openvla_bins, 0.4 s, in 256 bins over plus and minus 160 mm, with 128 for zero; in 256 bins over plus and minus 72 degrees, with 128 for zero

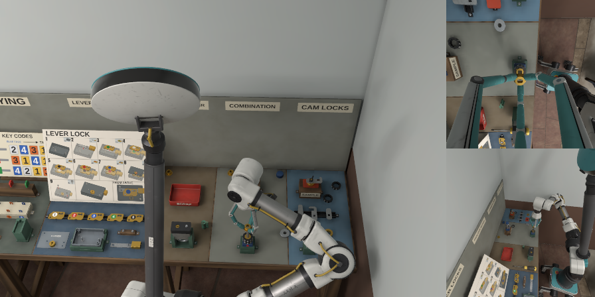R 86 273 1801, 3 68 74, -56 62 -55, 18, tips 0 -16 199, 12 7 199, -14 8 199. Base. Camera 1668, -3 -67 -74

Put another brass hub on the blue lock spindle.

129 136 137 128 128 128 4 128 128 128 128 128 128 128 128 128 128 128 128
